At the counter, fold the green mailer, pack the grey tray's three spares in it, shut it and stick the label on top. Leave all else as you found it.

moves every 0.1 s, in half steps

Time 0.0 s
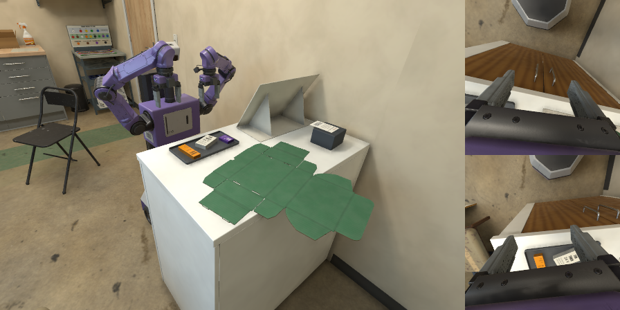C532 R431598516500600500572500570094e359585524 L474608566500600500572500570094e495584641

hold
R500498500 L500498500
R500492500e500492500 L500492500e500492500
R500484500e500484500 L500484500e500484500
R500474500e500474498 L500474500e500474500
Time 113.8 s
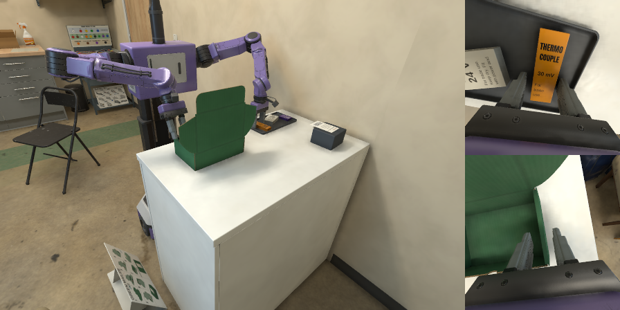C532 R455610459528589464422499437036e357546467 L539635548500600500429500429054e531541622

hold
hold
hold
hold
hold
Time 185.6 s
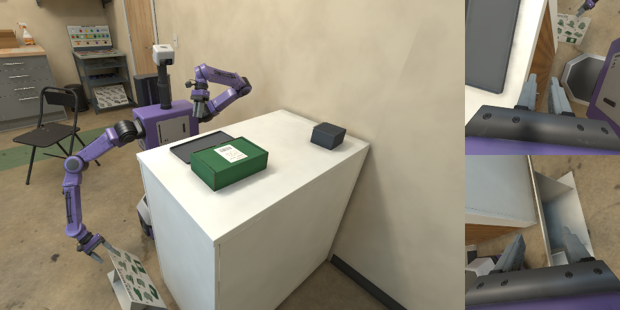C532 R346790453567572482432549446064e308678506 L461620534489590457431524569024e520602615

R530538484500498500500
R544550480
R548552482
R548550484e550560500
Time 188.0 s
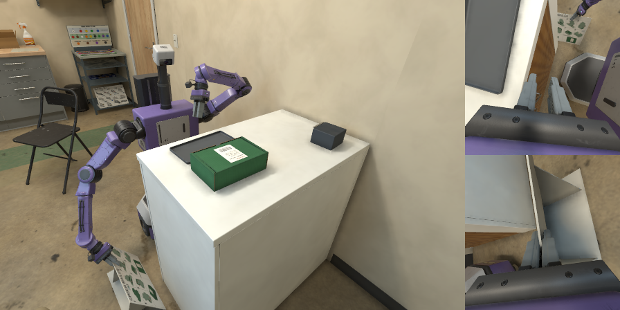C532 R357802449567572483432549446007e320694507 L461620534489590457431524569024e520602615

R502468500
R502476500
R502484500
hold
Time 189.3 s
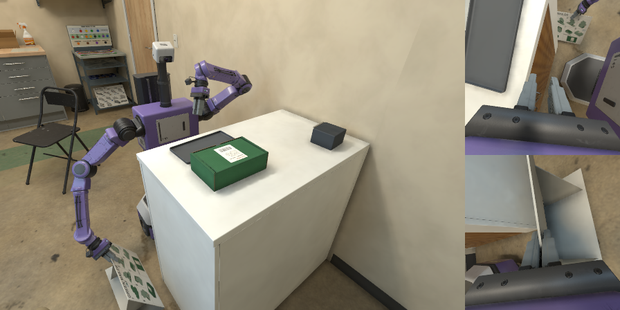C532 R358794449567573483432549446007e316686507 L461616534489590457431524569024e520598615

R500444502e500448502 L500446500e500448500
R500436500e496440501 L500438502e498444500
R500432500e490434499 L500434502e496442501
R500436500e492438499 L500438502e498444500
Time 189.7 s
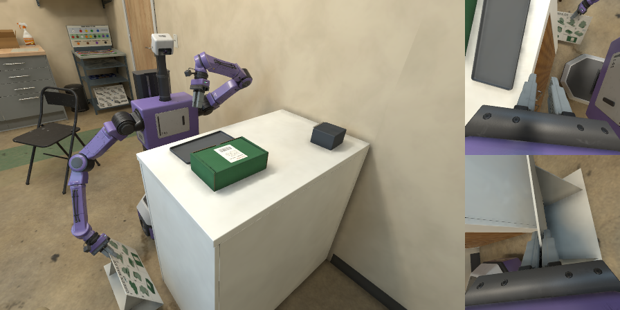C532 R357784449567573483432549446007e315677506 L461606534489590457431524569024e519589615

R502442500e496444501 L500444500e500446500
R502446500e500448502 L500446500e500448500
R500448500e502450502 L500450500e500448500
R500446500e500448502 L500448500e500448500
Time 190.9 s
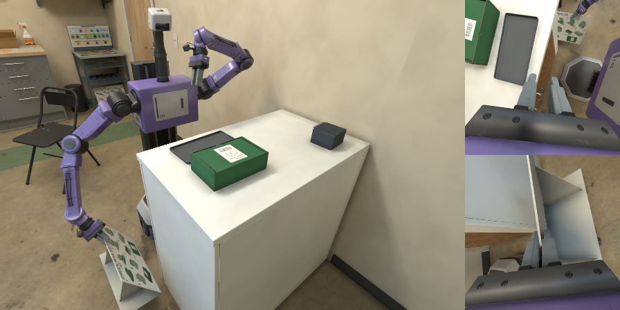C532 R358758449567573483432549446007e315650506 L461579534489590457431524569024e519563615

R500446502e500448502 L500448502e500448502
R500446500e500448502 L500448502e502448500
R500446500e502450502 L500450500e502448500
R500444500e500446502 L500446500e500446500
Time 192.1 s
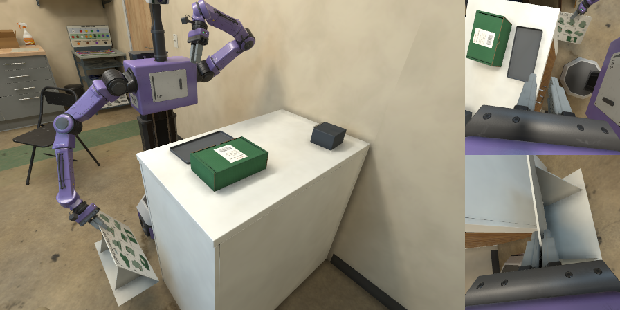C532 R357731449567573483432549446007e315624506 L461553534489590457431524569024e519537615

R500446500e502448502 L502448502e502448502
R502444500e500448502 L502446500e500446502
R502444500e500446502 L500446500e500446500
R502444500e500446502 L500446500e500446500
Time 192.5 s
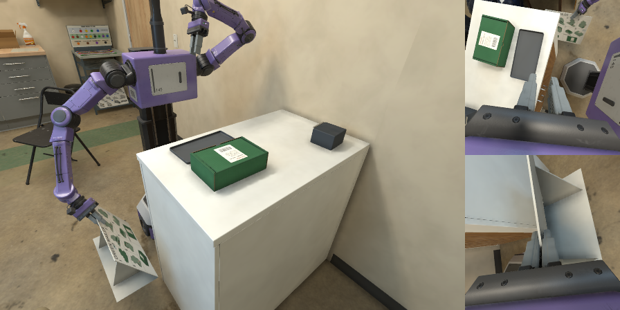C532 R358723449567573483432549446007e315615506 L461544534489590457431524569024e519528615

R500448500e502450502 L500450502e502448500
R500454500e506456501 L500456502e504452501
R500462502e508466503 L500466502e504458501
R500472502e508476503 L500476502e502470502
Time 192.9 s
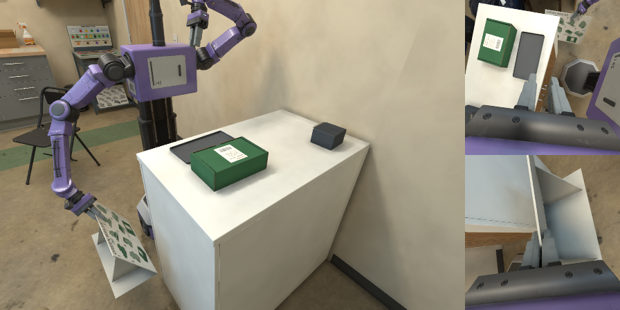C532 R358716449567572483432550446007e316608506 L461537534489590457431524569024e520520615

L500486500
hold
L500496500
hold
hold
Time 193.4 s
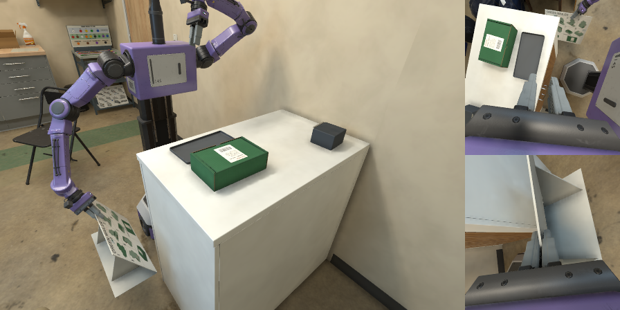C532 R357715449567573483432549446007e316606507 L461536534489590457431524569024e520518615

hold
R502496500e501492490
Re500488482
Re501484476
R498486500
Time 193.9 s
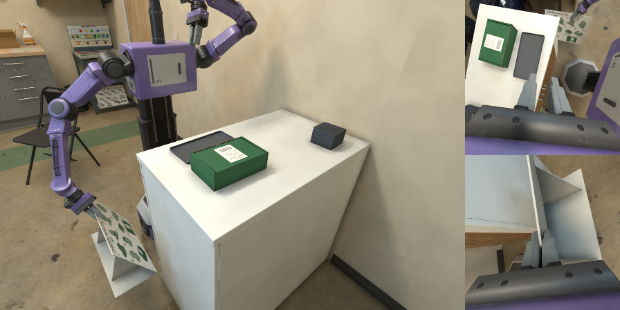C532 R358715449567572482432550446007e317605505 L461536534489590457431524569024e520518615

R496444501
R494396499
R496360499
R500352500
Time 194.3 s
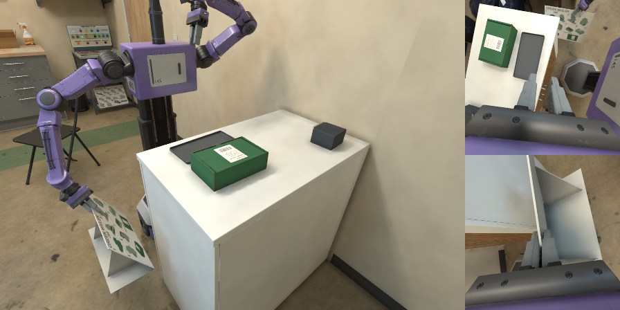C532 R356702448566573482431549446007e309590501 L461536534489590457431524569024e520518615

R506370503
R513394506e536348405
R513412506e563368405 Le502498500
R508406501
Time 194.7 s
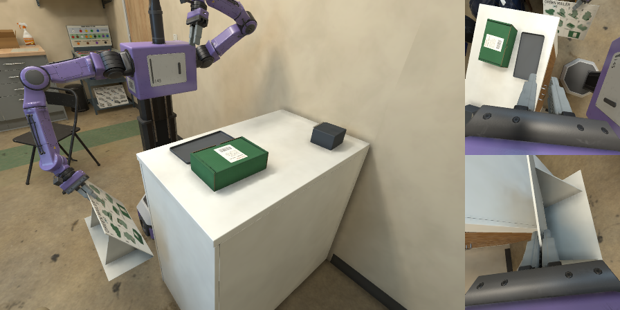C532 R358683449567572483432550446007e312565488 L461536534489590457431524569024e520517615

R498384496
R493362495
R494350497
R496346497
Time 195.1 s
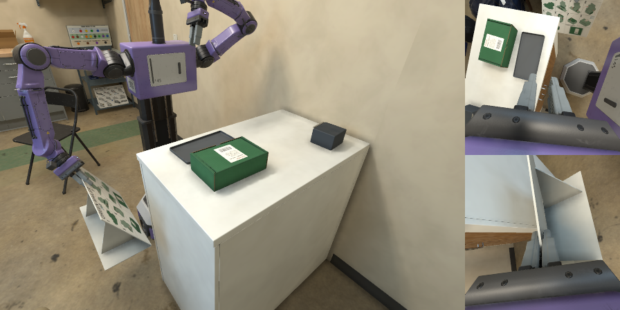C532 R357663448567573483432549445007e324542481 L461536534489590457431524569024e520517615

R498346498500502498500e577364518
R498346498e592372525
R500346498e608382527
R502346498e613394534
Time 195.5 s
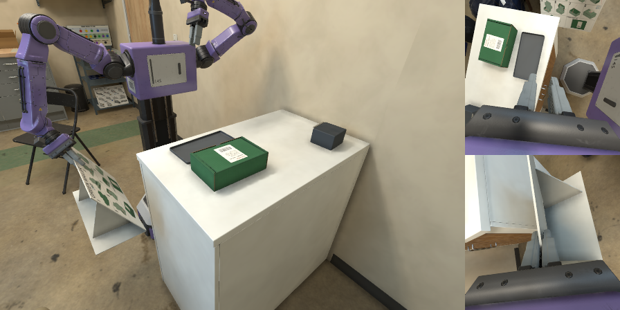C532 R356638448566572481431549446007e338520485 L461536534489590457431524569024e520518615

R504348499e614406540
R504348499e609418549
R502348500e602430556
R502348498e600442556
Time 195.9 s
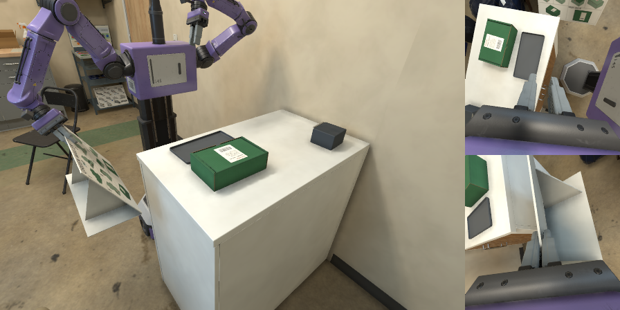C532 R356612448566572481431549446007e356505493 L461536534489590457431524569024e520518615

R500348498e596456554
R499348496e585464554
R498348496e569470554
R506350497e561476553
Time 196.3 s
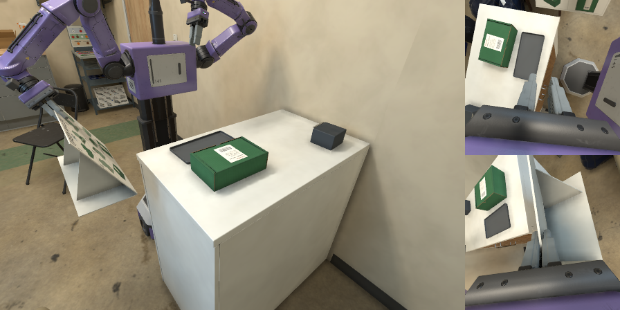C532 R356587447567572482432549446007e370498502 L461536534489590457431524569024e520518615

R520354497500494498500e557480553
R546366500500488498500e557484553
R579386504500480498500e554486558
R610410508500474500500
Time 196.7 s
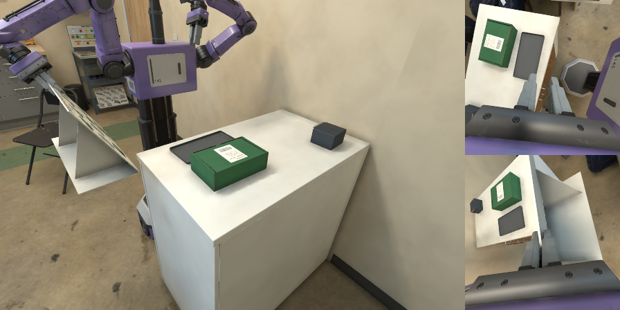C532 R362565447568572485435549443007e380495512 L461536534489590457431524569024e520518615

R631432512500470500500
R641444512500468498500e542494559
R645450514500468498500e539498552
R645454512500468498500e534502542
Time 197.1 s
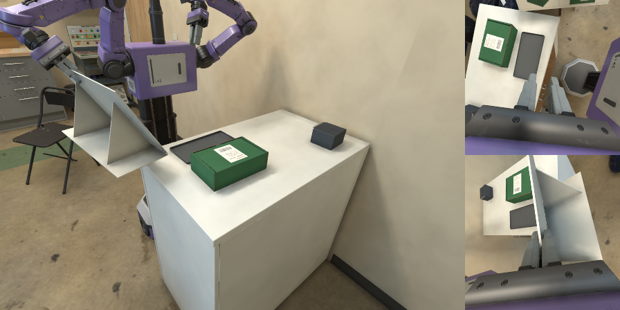C532 R384554450569572497445549432007e387494522 L461536534489590457431524569024e520518615

R644458510500468498500e529502535
R644464508500468498500e517502524
R645472502500470498500
R643480496500474498500
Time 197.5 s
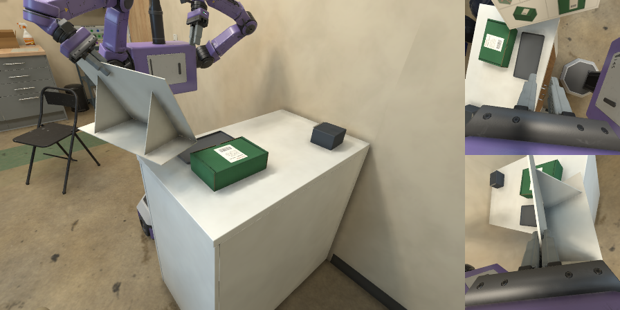C532 R407548452568573509458549424007e391495527 L461536534489590457431524569024e520518615

R642486490500476498500
R641494486502478498500e527516476
R641498484502478498500
R641502484502478498500e519520457
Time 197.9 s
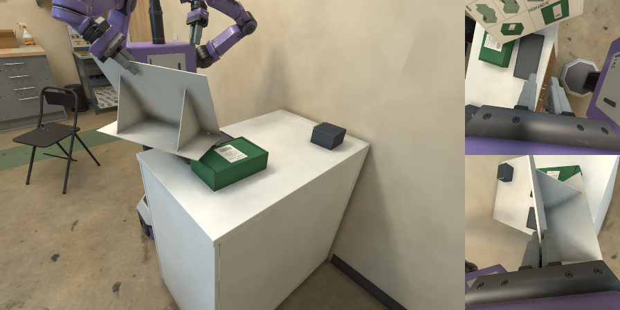C532 R430547451566573519468549419007e396497524 L461536534489590457431524569024e520518615

R641502484499480496500e516522452
R639502482499480496500e511524444
R637500483499480496500e512530434
R637500483502480498500
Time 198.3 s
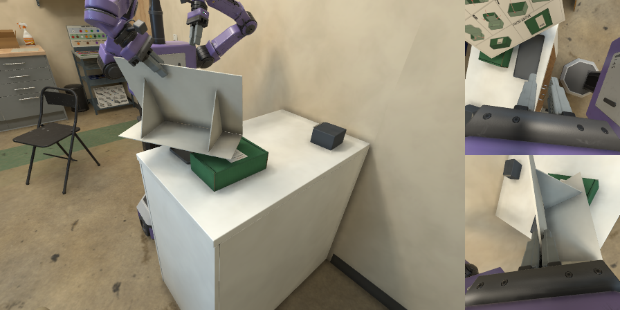C532 R453547449563573526479549415007e399501516 L461536534489590457431524568024e520518615

R639500480501480496500
R619500483501484496500
R579498488
R535498493499496496500
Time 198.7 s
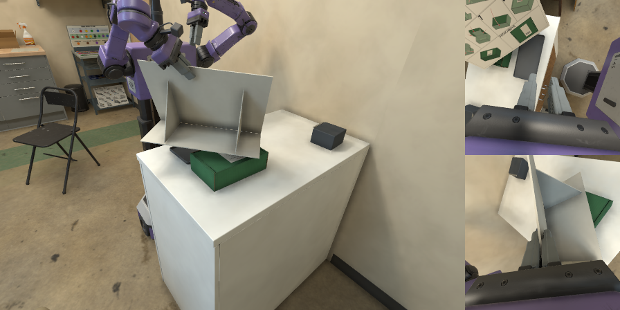C532 R473548447560573533487549414007e403509504 L461536534489590457431524568024e520518615

R508496499
hold
R498496500502500498500
hold
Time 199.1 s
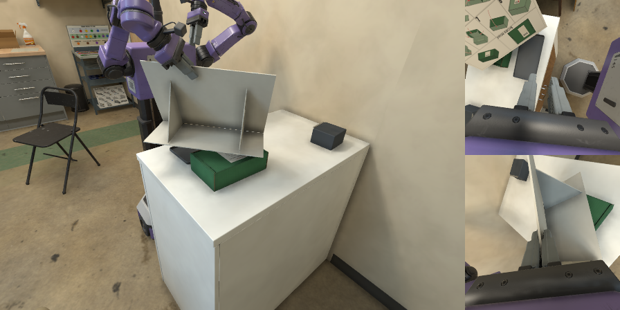C532 R474547447561572533488549414007e403510503 L461536534489590457431524569024e520518615

hold
R500500500
B500500505
B500500515
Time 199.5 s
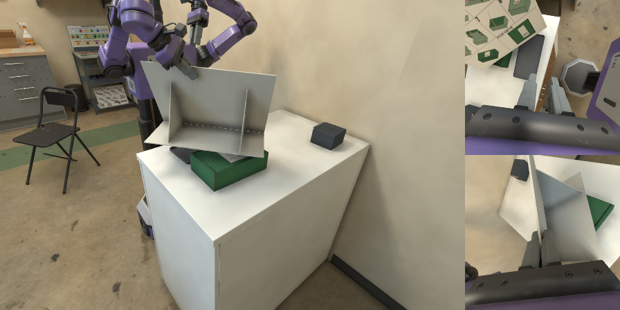C532 R474548446561572534489550414007e403510503 L461536534489590457431524568024e520518616

B500500529
R504498503 L502500504 B500500541
B500500551
B500500560
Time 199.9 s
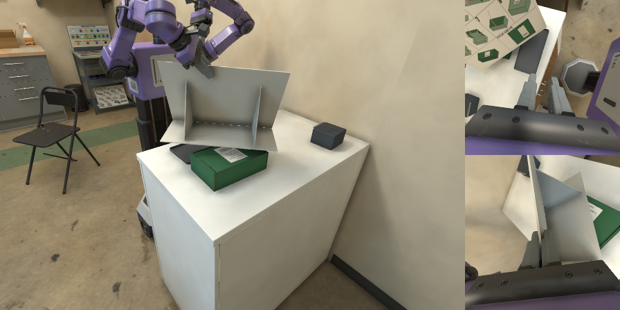C532 R489548455557572540498550413007e412510504 L466536541494590456424524561024e516518628

R502496504 B500500569
L500498502 B500500575
B500500579
R501498504 B500500582
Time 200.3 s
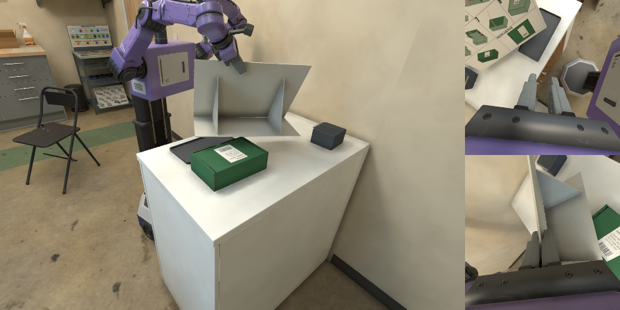C532 R515548476547572551516550415007e430510508 L475536555503590456413524544024e506518651

B500500583
L498500502 B500500582
B500500578
B500500573
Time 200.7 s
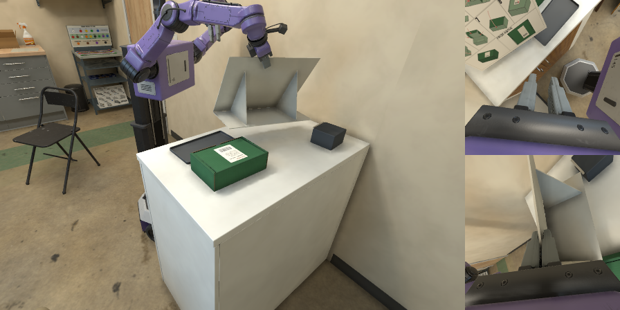C532 R539548506534572560535549421007e448510516 L482536573513590457406524523024e489518673

B500500566
R498498496 B500500557
R498498496 B500500548
B500500537
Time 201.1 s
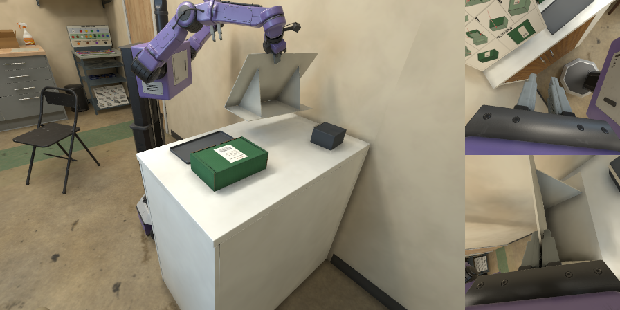C532 R550548528525572565547549427007e460510525 L483536586519590460403524508024e474518687

R498498496 B500500525
L498500496 B500500512
R497498494
R497498494
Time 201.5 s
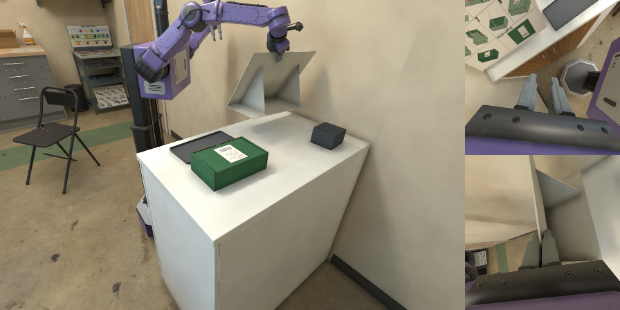C532 R554548537520572566552549430007e463510528 L483536591522590461403524501024e469518690

hold
hold
hold
R509530505502500498500
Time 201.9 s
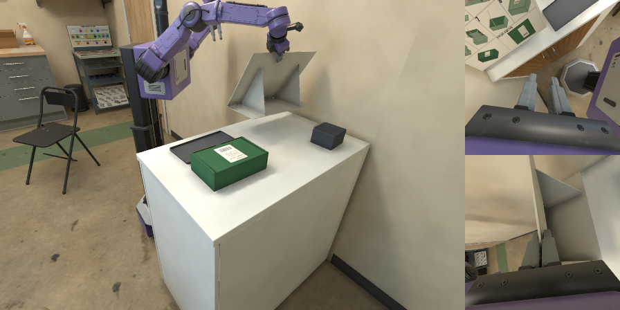C532 R553548536521572566552549430007e463510528 L483536590522590461403524502024e469518690

R519564508504502498500
R527594509505502495500
R529598508506502497500e530534514
R527594509504502498500e530536512
